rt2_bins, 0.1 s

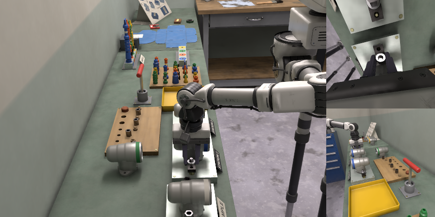R 581 198 64, 1 0 -100, 100 -1 1, 25. Base. Camera 600 1145 746, 6 -88 -46, -100 -4 -5

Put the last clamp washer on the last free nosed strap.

0 128 128 128 128 128 128 255 128 128 128
